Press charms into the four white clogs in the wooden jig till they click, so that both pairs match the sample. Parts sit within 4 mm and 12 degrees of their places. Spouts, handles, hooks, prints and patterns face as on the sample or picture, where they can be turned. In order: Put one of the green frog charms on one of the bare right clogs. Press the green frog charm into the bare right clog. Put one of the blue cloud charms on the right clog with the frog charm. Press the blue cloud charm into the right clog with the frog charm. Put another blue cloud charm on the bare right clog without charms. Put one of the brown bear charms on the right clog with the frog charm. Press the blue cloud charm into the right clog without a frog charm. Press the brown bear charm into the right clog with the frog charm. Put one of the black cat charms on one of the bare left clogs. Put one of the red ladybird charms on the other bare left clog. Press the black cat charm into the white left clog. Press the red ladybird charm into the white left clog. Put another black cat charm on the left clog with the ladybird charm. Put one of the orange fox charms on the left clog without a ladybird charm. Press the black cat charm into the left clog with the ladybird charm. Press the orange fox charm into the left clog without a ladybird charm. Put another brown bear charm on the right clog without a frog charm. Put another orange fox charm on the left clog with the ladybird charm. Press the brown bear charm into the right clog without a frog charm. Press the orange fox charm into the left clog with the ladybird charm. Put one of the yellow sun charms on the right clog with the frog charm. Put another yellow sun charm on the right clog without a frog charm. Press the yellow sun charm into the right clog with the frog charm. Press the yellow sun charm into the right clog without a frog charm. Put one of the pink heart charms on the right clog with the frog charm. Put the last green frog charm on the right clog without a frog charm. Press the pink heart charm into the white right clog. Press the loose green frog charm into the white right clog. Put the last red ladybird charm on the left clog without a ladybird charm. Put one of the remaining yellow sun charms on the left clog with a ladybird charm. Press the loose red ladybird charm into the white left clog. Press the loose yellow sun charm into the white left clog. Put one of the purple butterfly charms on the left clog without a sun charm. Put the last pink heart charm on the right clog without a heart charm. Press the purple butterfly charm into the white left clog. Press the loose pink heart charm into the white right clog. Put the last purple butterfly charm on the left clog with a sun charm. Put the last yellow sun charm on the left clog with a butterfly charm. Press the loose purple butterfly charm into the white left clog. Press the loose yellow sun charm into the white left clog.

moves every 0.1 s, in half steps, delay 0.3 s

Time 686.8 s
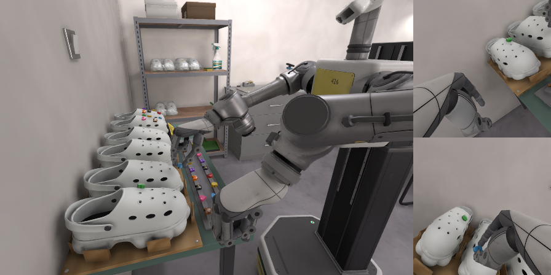C522 R481573376468591475410462479004t516536634i517564635m507549568r489547560e528559480 L512578322499600499597501526015t515471635i517428635m507453581r489456571e610501287

R504502470t501512497
R501504486t501512497
R501502496t501512497
Rt501512496
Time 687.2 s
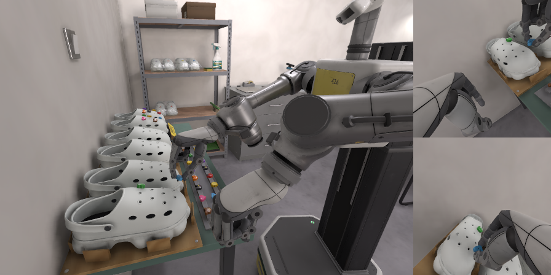C522 R482573364466590474410460480004t516536634i517564635m507549568r489547560e530557470 L512578322499600499597501526015t515471635i517428635m507453581r489456571e610501287

R502498502t501512496
Rt501512496
Rt501512496
R498504500500504500500t500512496
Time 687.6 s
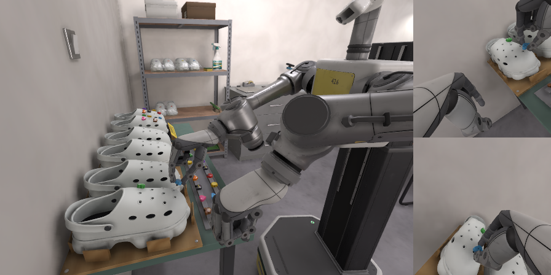C522 R482574363466590474411460480004t516536634i517564635m507549568r489547560e530558469 L512578322499600499597501526015t515471635i517428635m507453581r489456571e610501287

R494510497500508500500t500512497
R493514497t500512497
R494514497500504502500t500512497
R496510499t501512496
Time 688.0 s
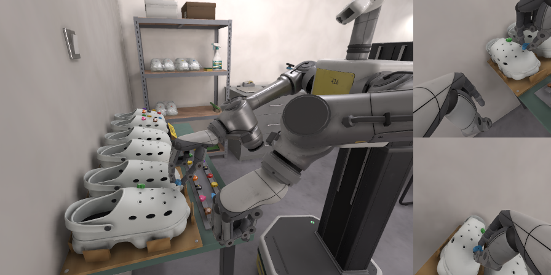C522 R481575363465590474410460482004t516536634i517564635m507549568r489547560e531558467 L512578322499600499597501526015t515471635i517428635m507453581r489456571e610501287

R500506500500500500500t500512496
Rt500512496
Rt500511497
Rt500511497
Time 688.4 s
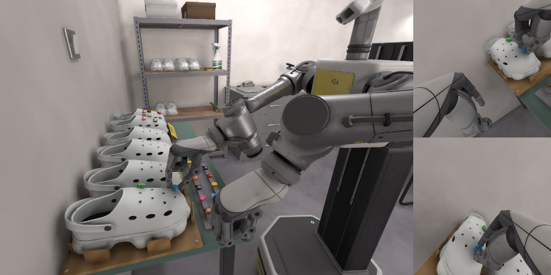C522 R479578362464590475410460484004t516536634i517564636m507549568r489547560e532559466 L512578322499600499597501526015t515471635i517428635m507453581r489456571e610501287

Rt500511497
Rt500511497
Rt500509497i501490497
Rt500503499i500497499
Rt500499500i500501500
hold
Rt500499500
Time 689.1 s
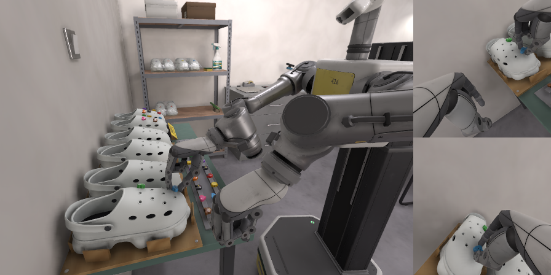C522 R479578362464590475410460484004t516537634i517564636m507549568r489547560e532559466 L512578322499600499597501526015t515471635i517428635m507453581r489456571e610501287

Rt500499500i500501500
Rt500497500i500503500
R502496502t499495500i499505499m500499503r500499503
R503492505t499496500m500497505r500499506
R509482508497502506500i499502500m500499508
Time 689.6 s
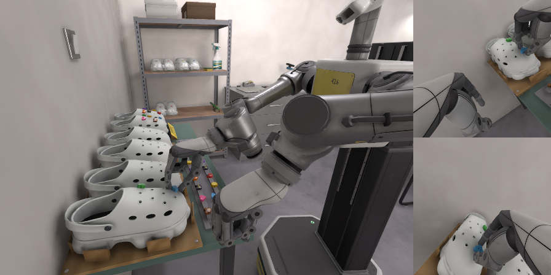C522 R479578362465590475410460484008t516534634i517567636m507549568r489547560e532559466 L512578322499600499597501526015t515471635i517428635m507453581r489456571e610501287

R510472510496502511500m499500505r500499506
R495470507495502515500m499500503r500499505
R479474504493502515500m500500502r500498504
R483484503496500509500m500500502r500499503
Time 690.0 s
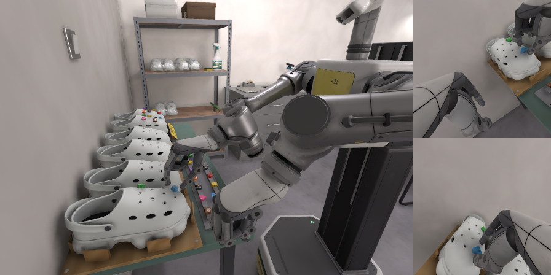C522 R480575363461588474411456485013t515530634i516572636m507547575r489545566e531559467 L512578322499600499597501526015t515471635i517428635m507453581r489456571e610501287

Rm500500502
Rm500500502
Rm500500502
R502500500m500500502
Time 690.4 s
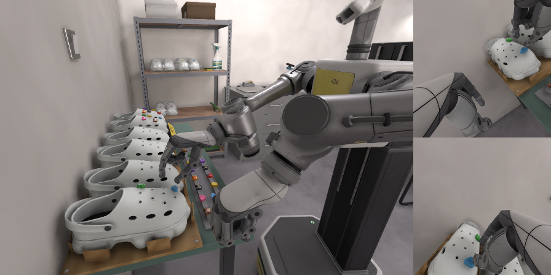C522 R477571363454584472415450487013t515530634i516571636m507546578r489544571e531559468 L512578322499600499597501526015t515471635i517428635m507453581r489456571e610501287

R498508500m500501502e501498496
R496514497e501498494
R496518497
R498520498
R496520497
